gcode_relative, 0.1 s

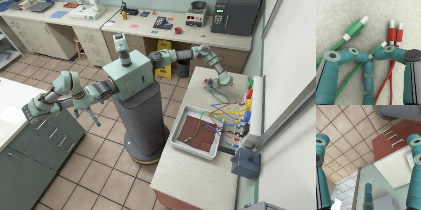R 218 -345 440, 0 0 -100, 57 82 0, 142, tips 0 -82 147, 71 41 147, -71 41 147. L 288 612 6, -56 12 -82, -80 16 57, 10, tips 0 19 133, 8 -4 134, -9 -4 134. Base. Camera 852 -349 1132, -51 33 -79, 63 77 -8

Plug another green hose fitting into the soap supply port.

T2 G91 G1 X-0.2 Y0.2 Z1.7 A0.0 B0.0 C0.0 S0.0
T2 M100 (index) -1.5 0.5 0.6
